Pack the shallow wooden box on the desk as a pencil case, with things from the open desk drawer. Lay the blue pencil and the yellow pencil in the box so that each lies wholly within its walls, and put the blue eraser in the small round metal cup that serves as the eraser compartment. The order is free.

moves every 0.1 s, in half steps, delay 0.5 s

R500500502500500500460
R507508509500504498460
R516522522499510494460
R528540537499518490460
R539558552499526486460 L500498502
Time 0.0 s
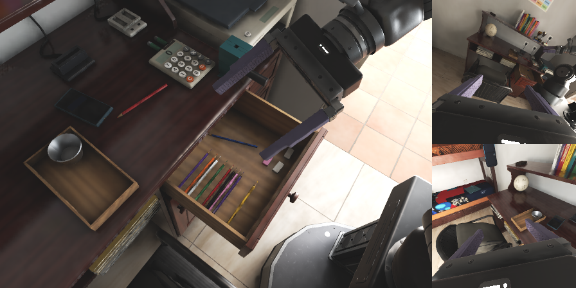C561 R513587303425552459448491585110e614518272 L579594139435542563560477577110e692549142

R546568563498530484460
R549572567498532484460
R551572568500534482466
R551572568500534482500
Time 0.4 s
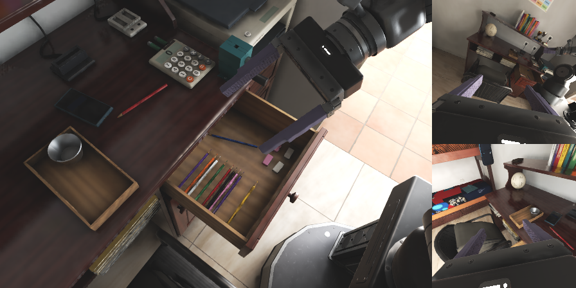C561 R515590307424554463452493587092e614518272 L579594139435542564560477577110e692549142

R552572566498532482500
R552572566498532480500
R551572568500534480500
R554572566500534482500
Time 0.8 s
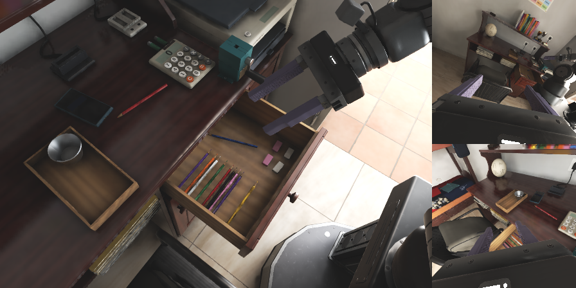C561 R526605320424562480473499596056e610517272 L579594139435542563560477577110e692549142

R554572566500534482500
R554572566500534482500e471510549
R550566561500530482500e487514547
R543556553500526484500
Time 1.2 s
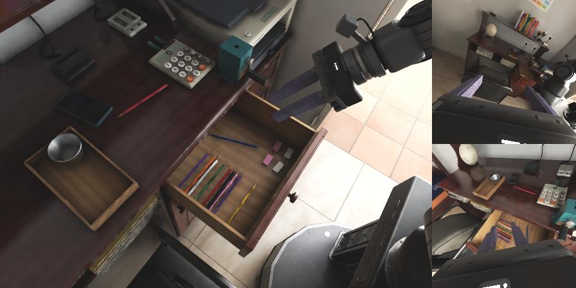C561 R537621335431572497498502600036e602516276 L579594139435542564560477577110e692549142

R532542539499520488500
R521528526501514492500
R513516515501508494500
R503506506500504498500
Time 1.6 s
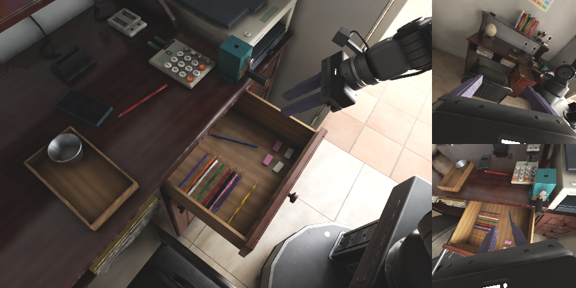C561 R549637349442580512523502597036e594517286 L579594139435542564560477577110e692549142

hold
hold
hold
hold
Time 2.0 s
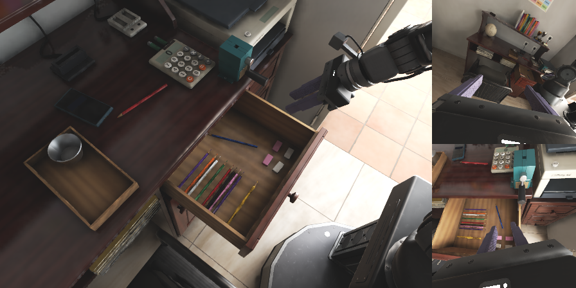C561 R555646357450585519535501593036e596520294 L579594139435542564560477577110e692549142

R500498500
hold
R498498500
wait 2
R500502504
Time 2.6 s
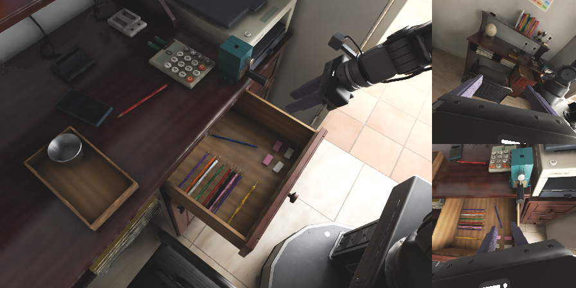C561 R555646357450585519536500593036e596520294 L579594139435542563560477577110e692549142

R496514516502506502500
R489528531502512504500
R483546549503520506500
R480560562505526507500
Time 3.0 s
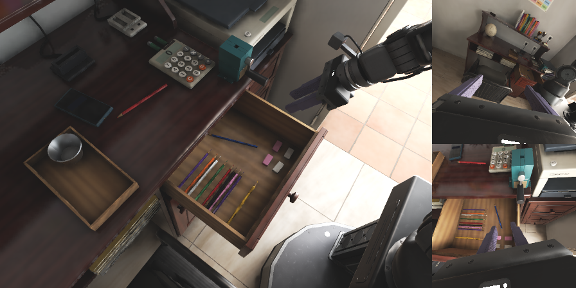C561 R555646357450585519536500593036e596520294 L579594139435542563560477577110e692549142

R482566562505526507500
R485568551504522504500
R491566531502514502500
R496560516502508500500
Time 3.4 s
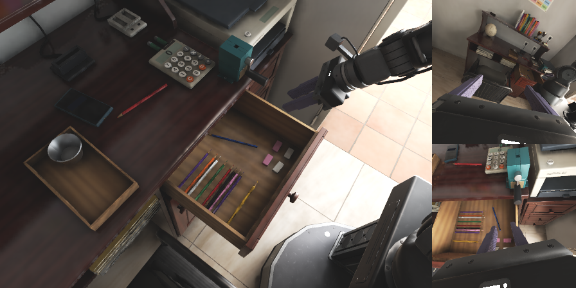C561 R554649360450584522541500591036e600523298 L579594139435542564560477577110e692549142

R499546506
R500530502
R500514500
hold
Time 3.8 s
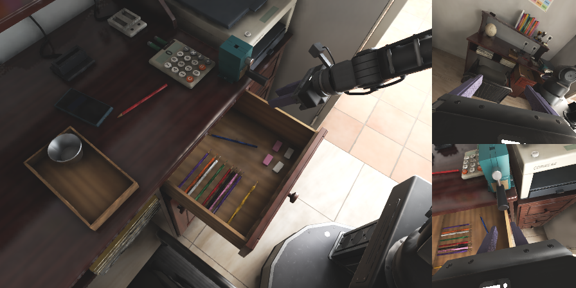C561 R550663373451581533556501583036e620542313 L579594139435542564560477576110e692549142

hold
R500500500500500500464
hold
hold
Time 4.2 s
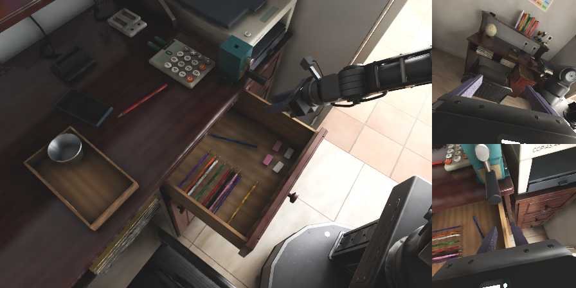C561 R549674375451580535559500581036e630559318 L579594139435542564560477577110e692549142

hold
hold
hold
hold
hold
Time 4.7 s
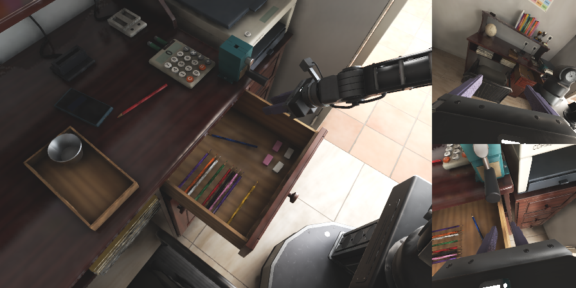C561 R549675375452580535559500581036e631559318 L579594139435542563560477577110e692549142

hold
R500498500e488488503
Re479480504
Re475478506
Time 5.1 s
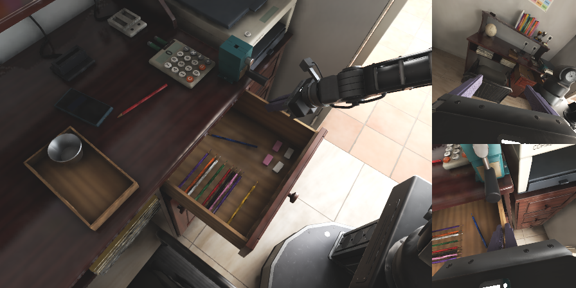C561 R549675375452580535559500581008e631559318 L579594139435542563560477577110e692549142

Re475480506
Re479482504
Re482484502
Re482486502
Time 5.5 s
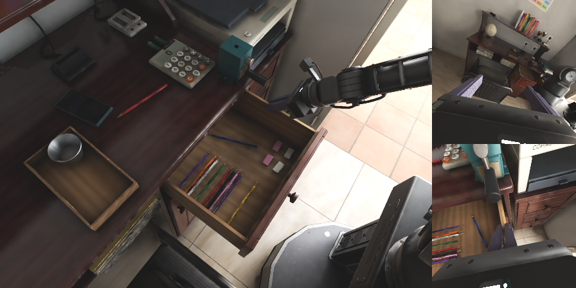C561 R549675375452580535559500581008e630559318 L579594139435542563560477577110e692549142

R500498500e484488502
Re486488503
Re486488503
Re484488502
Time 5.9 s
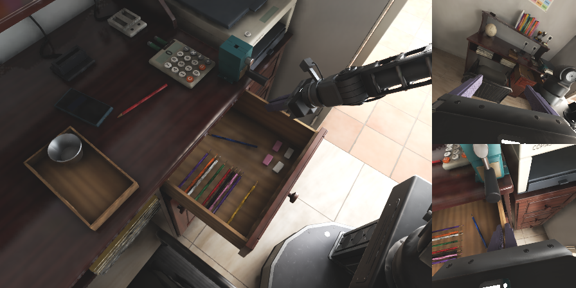C561 R549675375452580535559500581008e626556319 L579594139435542563560477577110e692548142

Re484490502
Re486490501
Re484490502
Re484488502
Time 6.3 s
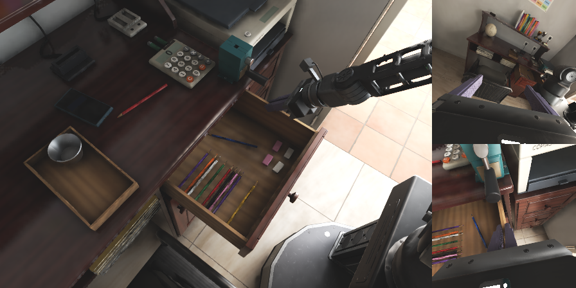C561 R549675375451580535559500581008e623554320 L579594139435542563560477577110e692549142

Re482488502
Re478486502
Re474486501
R507498495
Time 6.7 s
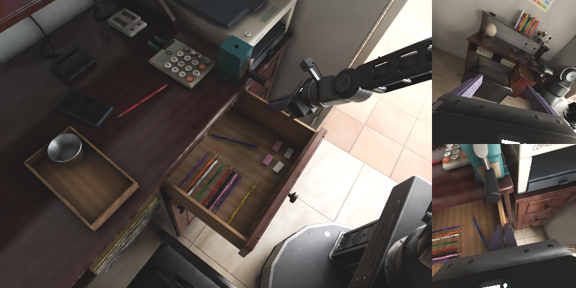C561 R549675375451580535559500581008e621552320 L579594139435542563560477577110e692549142

R517498488
R531498477
R539498472
R541498468e537496476
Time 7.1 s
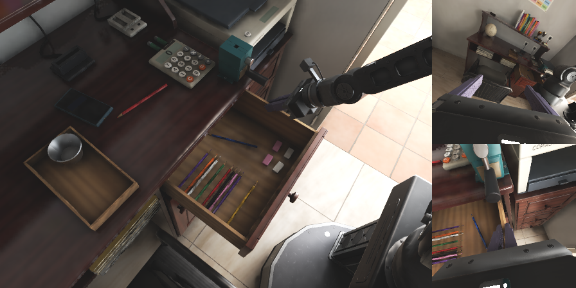C561 R549675375451580535559500581008e616549321 L579594139435542563560477577110e692549142

R543498468e539496474
R543498468e541498472
R541498470e543500470
R535498475e539504472
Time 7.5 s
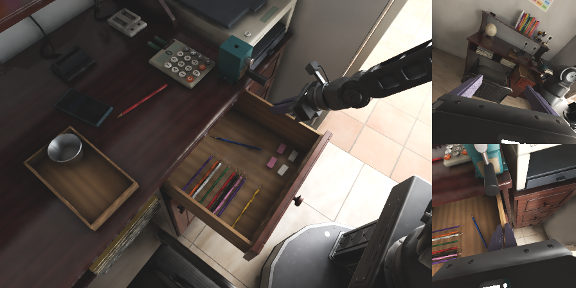C561 R553675372451580535559500581008e616547319 L579594139435542563560477577110e692549142

R528498481e533504475
R520498486
R515498489500498500520
hold
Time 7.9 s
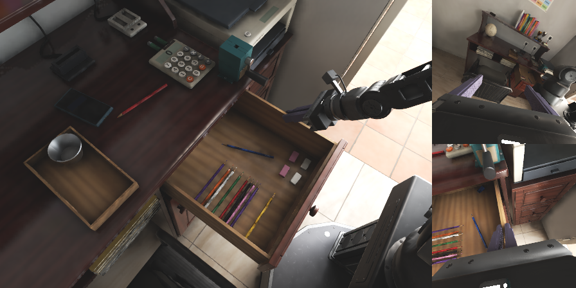C561 R562675365451580535559500581008e624546314 L579594139435542563560477577110e692548142

R504498498
hold
hold
hold
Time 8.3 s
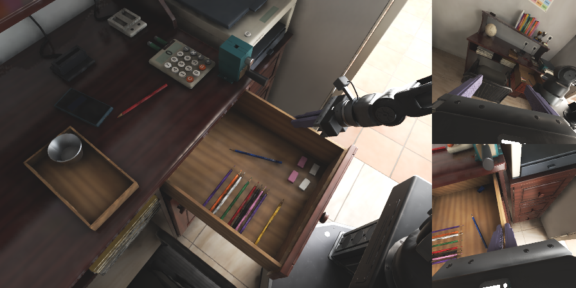C561 R568675361451580535559500581008e630546309 L579594139435542563560477577110e692549142

hold
hold
hold
hold
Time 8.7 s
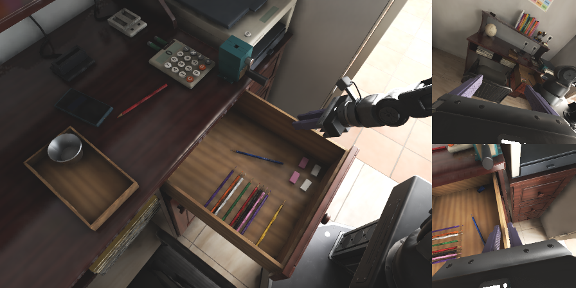C561 R569674361451580535559500581025e632547308 L579594139435542563560477577110e692549142

R498500498
hold
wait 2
R491484505500502500503
R481466510500502500520
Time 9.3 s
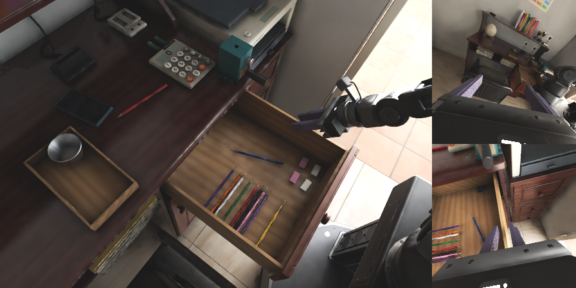C561 R569674361451580535559500581028e633547308 L579594139435542563560477577110e692549142

R461452512502502500500
R441448510502506504500e448456501
R420472496503510506500e413460523
R407498482509514509500e391476545
R404514478511518511500e404506554
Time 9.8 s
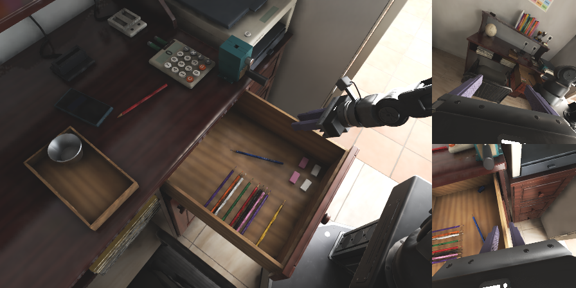C561 R568673361451580535559500581028e632546307 L579594139435542563560477577110e692549142

R408522478513518511500e431536561
R416534479515518514500e444570575
R422548480517520514500e449602585
R427562488516520516500e455636586
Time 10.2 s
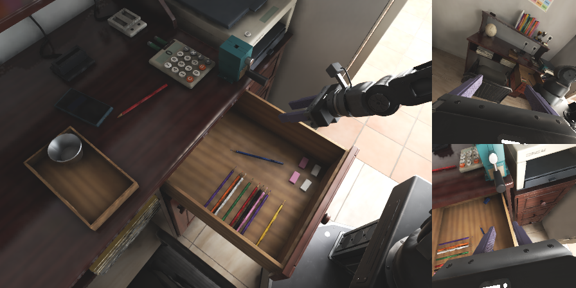C561 R555664362451578539562501578048e619537308 L579594139435542563560477577110e692548142

R436570497518518516500e456654572
R440566516517518512500
R440558534513516509500
R447542545509514507500
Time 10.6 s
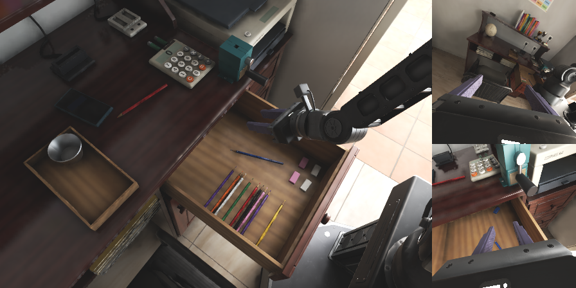C561 R535669358450569552572500569048e602545322 L579594139435542563560477577110e692549142

R459530546506510505500e467548505
R472518535504506502500
R482510522502504502500
hold
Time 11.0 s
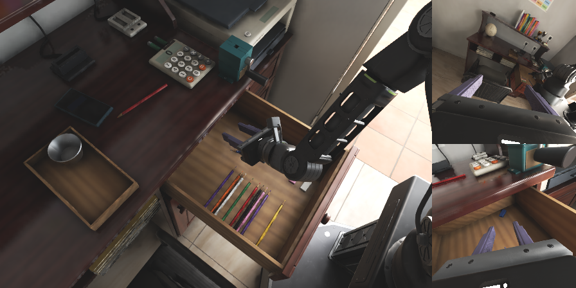C561 R520683358452556567581500558048e592575338 L579594139435542563560477577110e692549142

R500500504
hold
hold
hold
